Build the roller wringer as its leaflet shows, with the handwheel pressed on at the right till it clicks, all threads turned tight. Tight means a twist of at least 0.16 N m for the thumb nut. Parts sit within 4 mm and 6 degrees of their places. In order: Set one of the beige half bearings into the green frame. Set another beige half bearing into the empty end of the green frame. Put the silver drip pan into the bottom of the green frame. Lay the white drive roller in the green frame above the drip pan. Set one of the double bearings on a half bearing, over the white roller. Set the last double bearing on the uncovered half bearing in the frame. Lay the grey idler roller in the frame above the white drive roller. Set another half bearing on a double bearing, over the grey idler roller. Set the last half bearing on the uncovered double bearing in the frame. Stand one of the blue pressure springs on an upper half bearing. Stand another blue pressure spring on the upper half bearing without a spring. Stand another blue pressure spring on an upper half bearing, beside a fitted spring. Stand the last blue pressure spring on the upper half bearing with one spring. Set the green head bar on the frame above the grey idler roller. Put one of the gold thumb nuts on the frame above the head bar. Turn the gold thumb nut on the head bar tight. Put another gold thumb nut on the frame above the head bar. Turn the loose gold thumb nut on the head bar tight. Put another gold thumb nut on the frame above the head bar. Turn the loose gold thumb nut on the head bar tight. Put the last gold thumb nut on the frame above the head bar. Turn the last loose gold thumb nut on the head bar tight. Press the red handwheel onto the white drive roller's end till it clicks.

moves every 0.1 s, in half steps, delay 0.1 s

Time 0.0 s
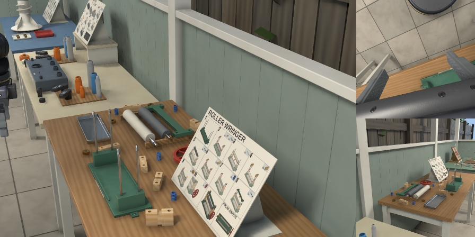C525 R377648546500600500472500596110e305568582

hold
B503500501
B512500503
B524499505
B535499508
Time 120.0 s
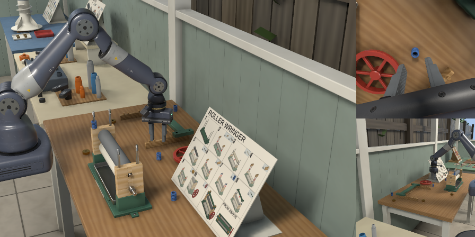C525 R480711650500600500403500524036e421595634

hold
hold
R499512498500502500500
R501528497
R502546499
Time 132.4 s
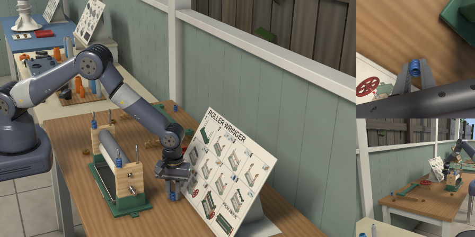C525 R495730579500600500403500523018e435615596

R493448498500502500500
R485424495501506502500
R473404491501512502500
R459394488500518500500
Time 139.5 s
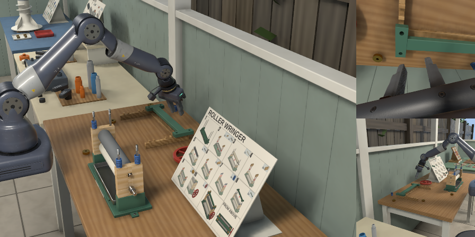C525 R501704703526592530424500565036e423605652

R528524609508502493500
R527524608508502493500
R523524598508502493500
R521518582508500493500
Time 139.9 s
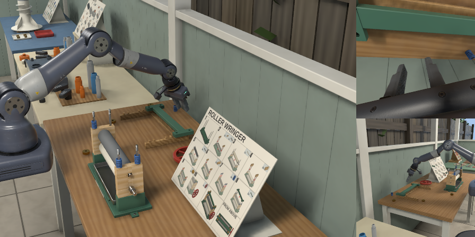C525 R507709727531589534425500566036e426621664

R516512558506500493500
R511508534
R506502515
R501498502502500499500
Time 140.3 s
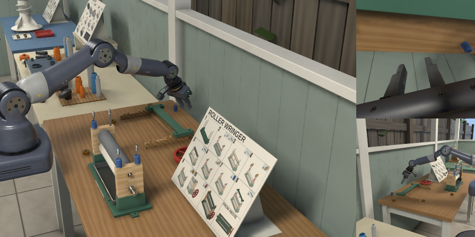C525 R509712736533587536425501566036e426630668

hold
hold
hold
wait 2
R500496496
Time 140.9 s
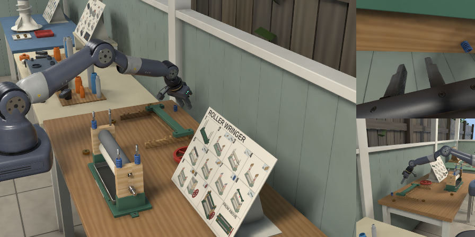C525 R509712736533587537425500567036e426630668

hold
hold
hold
B500504500
B500515500
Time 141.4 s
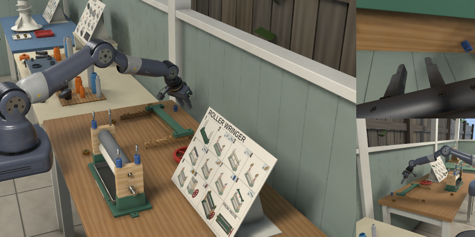C525 R509711736533587537425500567036e426630668

B500530499
B499543498
B499551498
B499554499
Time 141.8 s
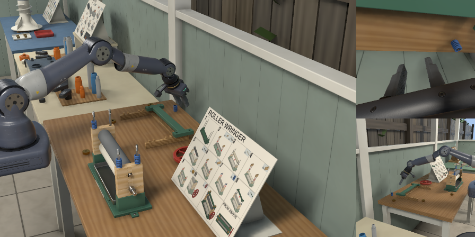C525 R504711749533587537426500567036e419630684

B499553499
B499547499
B500535499
B500520499
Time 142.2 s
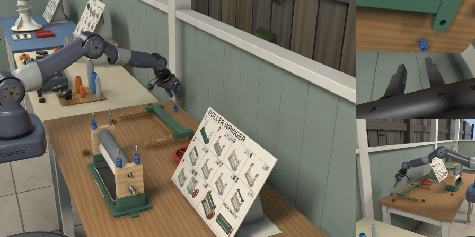C525 R495711768533587537426500567036e411630702

hold
hold
hold
hold
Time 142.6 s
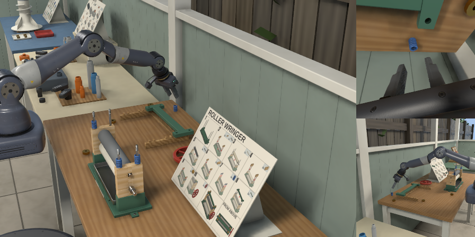C525 R494711770533587537426500567036e411630703

R501510502
R505524502
R507544508
R509556512
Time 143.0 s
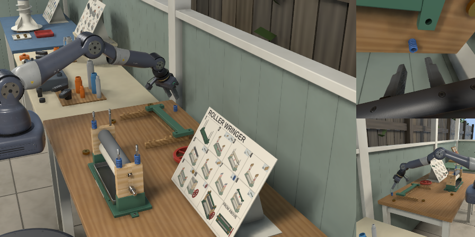C525 R495715771533587537426500567036e412635704

R506558510
R504548505
R503536503
R503526501
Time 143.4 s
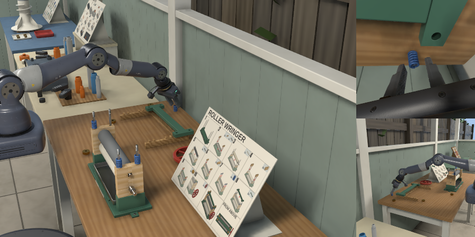C525 R497727774533587537426500567036e413647706

R500512500
hold
hold
R499498496
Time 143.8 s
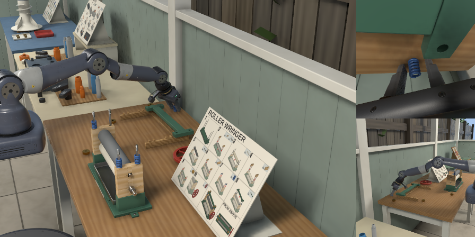C525 R497730774533587537426500567036e413649706

hold
R501498497500500500464
hold
hold
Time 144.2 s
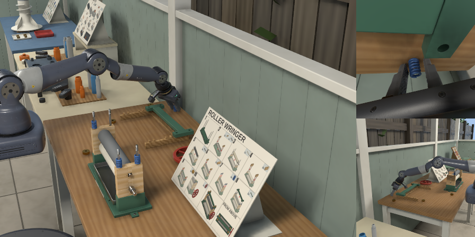C525 R497730774533587537426500567022e414650706

hold
hold
hold
R497494499
R497480497
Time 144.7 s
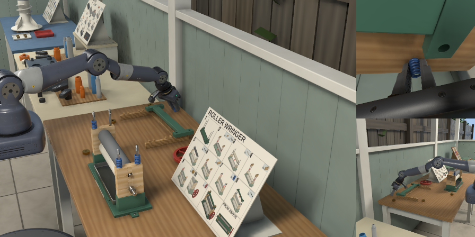C525 R497730774533587537426500567018e413649706

R497462493
R490444474
R479434452500498500500
R467436425
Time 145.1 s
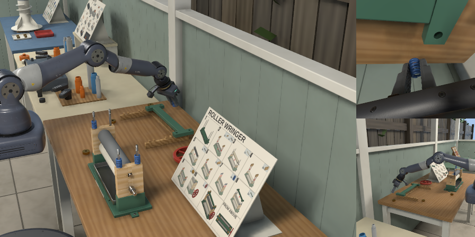C525 R495719769534587537425500567018e412633703

R457448405
R455454395501498502500
R455456395
R453456396498498501500
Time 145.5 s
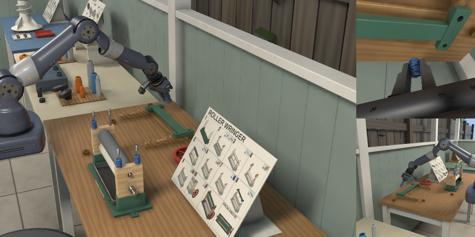C525 R485709747533586538425500566018e407608691

R453456396498498501500
R454456393
R454458393500496500500
R456458397
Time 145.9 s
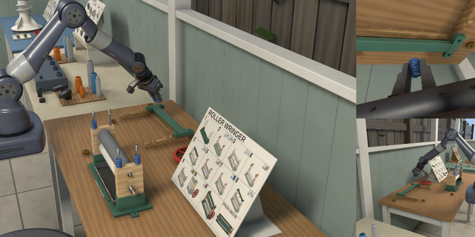C525 R475699724533586538423500564018e399592678

R456456397499498503500
R453456396499498503500
R452456394
R455456395500498500500
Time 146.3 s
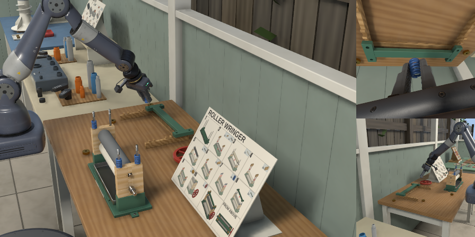C525 R465690702532586539423500563018e388580665

R455456395
R456458397499496503500
R456458397
R455456395
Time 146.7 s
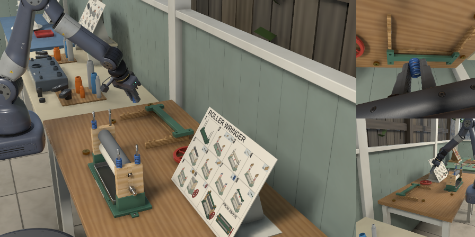C525 R454680679531587539421500562018e375573654

R455456395500498500500
R456456397
R456458397498498501500
R461460406
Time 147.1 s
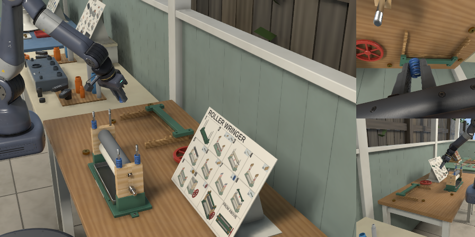C525 R444671656531586540421501561018e362568648

R466466419501498502500
R477476440501498502500
R487484460
R495492481
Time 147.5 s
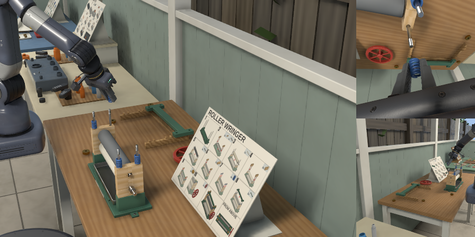C525 R438665643530586540420500560018e357567646

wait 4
R500500500
hold
hold
R496514501505500496500
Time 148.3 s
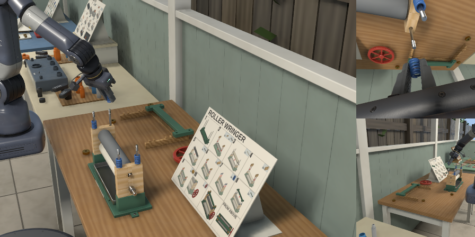C525 R438665642530587540420500560018e357567645

R493528503508500493500
R494530500508500493500
R496526500
R498522501502500499500
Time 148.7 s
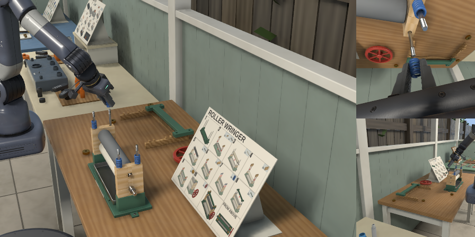C525 R437671643534583544420500560018e360568643

R500516500
R500516500
R498520501
R498534501
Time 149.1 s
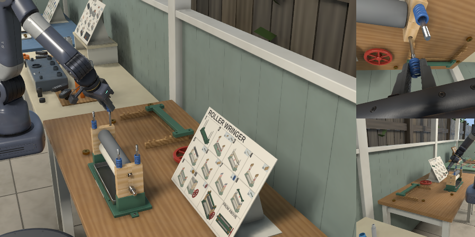C525 R437676643534583545420500560018e363569642

R498546501
R497552499
R497548497
R495536498
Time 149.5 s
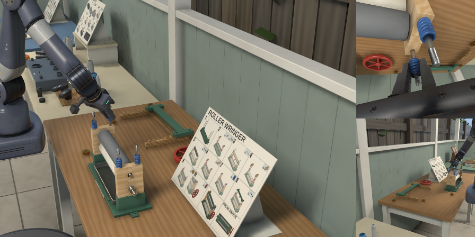C525 R438686643534583545420500560018e370572638

R496524500
R495512498
hold
hold
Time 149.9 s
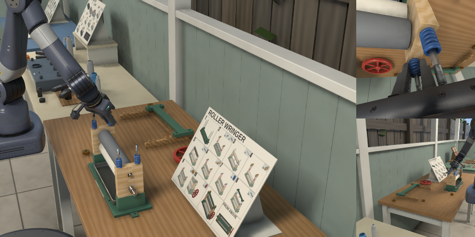C525 R438689643534583545420500560018e373573637

R495506498499500503514
hold
R497504499
hold
hold
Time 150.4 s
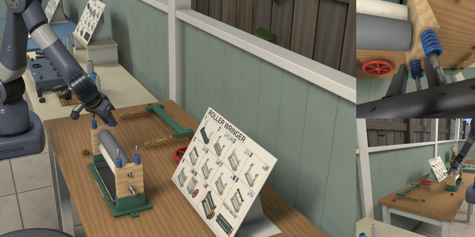C525 R437689643533583545420500560032e373573637

hold
R498484501499498498518
R501466502
R508450516498494501500
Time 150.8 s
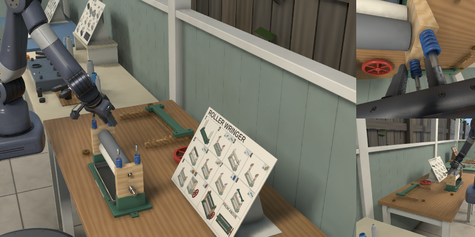C525 R437687643533583545420500560038e370572638

R519448538495488504500
R536480565490478506500
R547516587486470508500
R552532594484466508500
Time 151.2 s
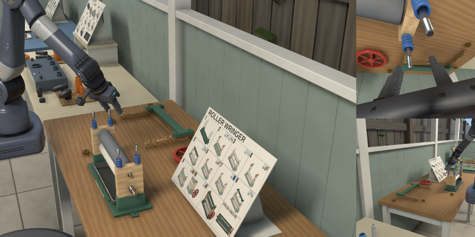C525 R443681653525587543413500549050e373572645

R552532594485468506500
R552534596485466506500
R552534594483466505500
R551532592482468503500
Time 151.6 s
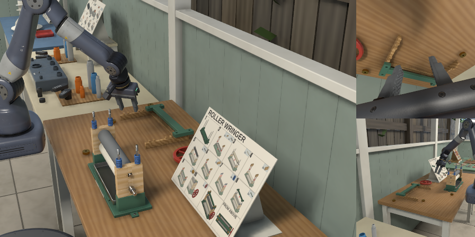C525 R454688674509593536403500525050e388579654

R553532593484468502500
R553532593484466502500
R553532591483466500500
R552532589484468498500
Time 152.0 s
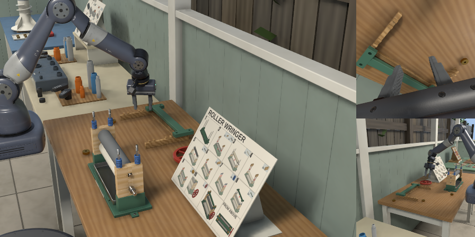C525 R467696695499597523400499500050e402592668

R555532590483468496500
R555532592483466496500
R554532589483468496500
R548528580484472493500
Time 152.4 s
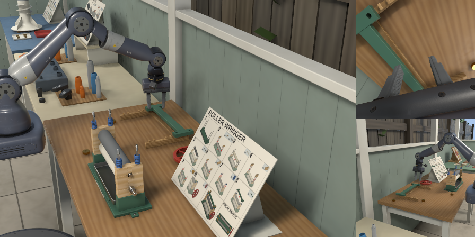C525 R479703715496599509403499474050e412610683

R541522568489476494500
R530514549493482494500
R521510531496488495500
R510502513
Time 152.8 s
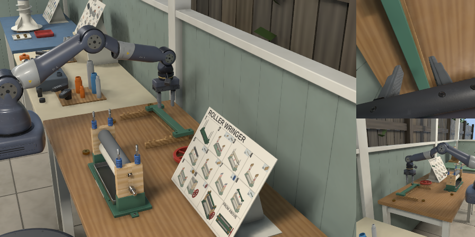C525 R487708728499600501409500459050e416625692

R503500503499498498500
hold
hold
hold
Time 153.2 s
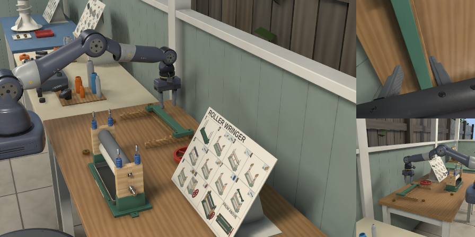C525 R488708730500600500410500457050e416626692

hold
R499496496
hold
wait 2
R499512496
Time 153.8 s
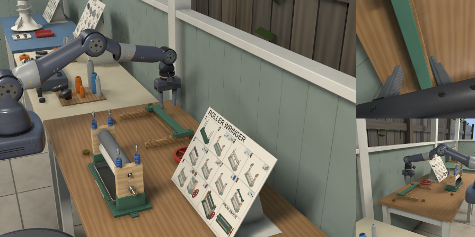C525 R488708729500600500410500457050e416626692

R497526497
R497544497501502502500
R497556497
R497558497
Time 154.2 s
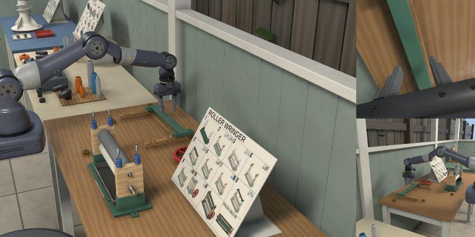C525 R488717729499600500409499458050e418631693

R497550499
R497538499
R499526498
R499512498
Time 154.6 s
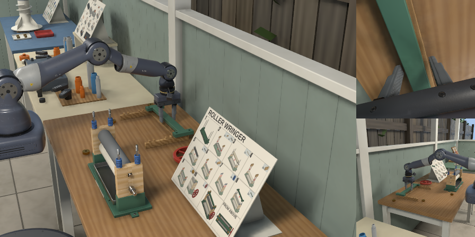C525 R488726729499600500409499458050e419636693

hold
hold
hold
R499498498500500500460
R499498498500500500460
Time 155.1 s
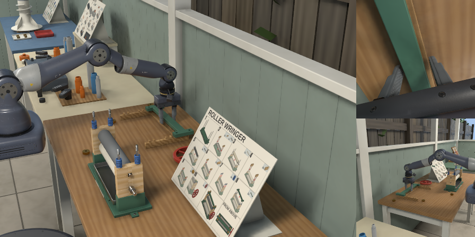C525 R488727729500600500409500458048e419636693

R499498498500500500460
R497498499500500500461
hold
hold
R499490498
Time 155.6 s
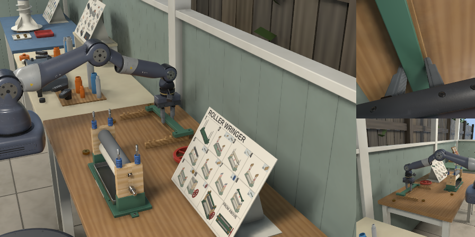C525 R488727729500600500409500458034e419636693

R499474498
R498448494
R495422483
R487412462
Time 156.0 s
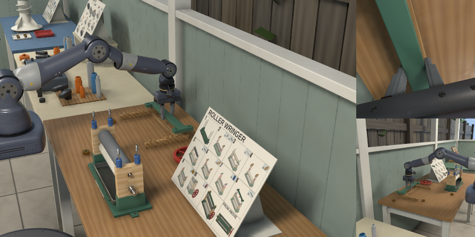C525 R487718728500600500409500458034e417629692

R479416435
R472424417
R470428407500502500500
R468432407
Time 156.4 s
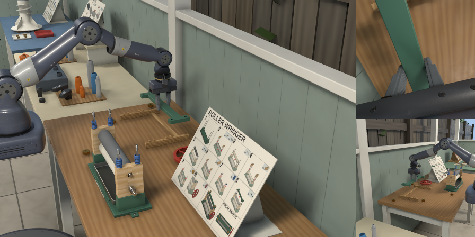C525 R482702711500600500409500458034e411608682

R468432407
R470430407
R469432405
R469436403
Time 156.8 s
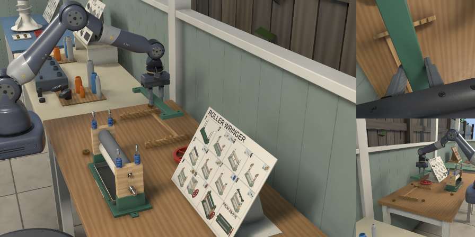C525 R475688690500600500409500459034e402592670

R468440401
R466444397
R466452395500502500500
R465460393
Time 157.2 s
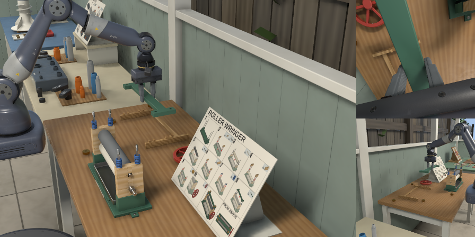C525 R467677668500600501409500459034e392582659

R464466392
R464472392
R463478388498502501500
R463484388
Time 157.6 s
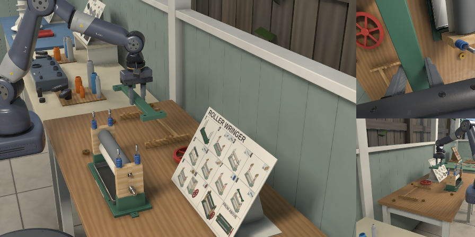C525 R459672645500600501409500459034e384577649

R462490386
R462496390
R463496388
R464496396
